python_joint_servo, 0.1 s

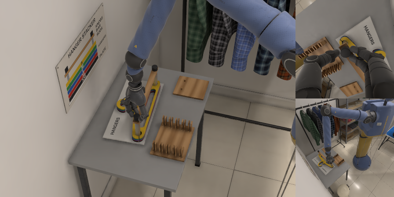R joints -15 110 -48 102 -25 8 -168, 335 -857 950, 0 0 -100, -3 -100 0, 28, tips 0 -26 176, 15 24 178, -15 24 178. Torso joints 925. Base. Camera 1211 302 2504, -45 -55 -71, -75 66 -3
arm.servo_j([-0.256, 1.925, -0.840, 1.775, -0.438, 0.147, -2.929])
arm.gripper.move(0.028)
arm.move_thumb(0.000, -0.026, 0.176)
arm.move_index(0.015, 0.024, 0.178)
arm.move_middle(-0.015, 0.024, 0.178)
torso.move(0.925)
base.move(0.000, 0.000, 0.000)

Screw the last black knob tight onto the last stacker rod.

arm.servo_j([-0.252, 1.923, -0.840, 1.775, -0.443, 0.148, -2.905])
arm.gripper.move(0.020)
arm.move_thumb(0.000, -0.022, 0.177)
arm.move_index(0.015, 0.022, 0.178)
arm.move_middle(-0.015, 0.019, 0.178)
